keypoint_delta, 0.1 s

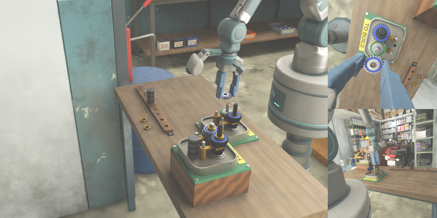R 215 625 1162, -8 100 -3, -93 -9 -35, 44. Base. Camera 1567, 0 51 86, 100 0 0

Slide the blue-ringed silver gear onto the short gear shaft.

R504505487490500497508502503 B500500500
